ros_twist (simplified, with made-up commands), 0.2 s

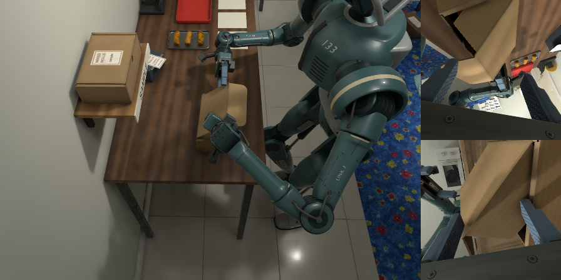R 390 -107 124, 11 97 -23, 13 -24 -96, 74. L 412 115 208, -1 -72 -69, 79 -43 43, 82. Base. Camera 472 731 1078, -2 -54 -84, -100 6 -2

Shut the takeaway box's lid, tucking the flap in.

right_twist: {linear: {x: 0.000, y: 0.000, z: 0.000}, angular: {x: 0.00, y: 0.00, z: 0.00}}
right_gripper: {position: 0.076}
left_twist: {linear: {x: -0.009, y: -0.158, z: 0.021}, angular: {x: 0.94, y: 1.04, z: 0.67}}
left_gripper: {position: 0.097}
cmd_vel: {linear: {x: 0.000, y: 0.000}, angular: {z: 0.00}}
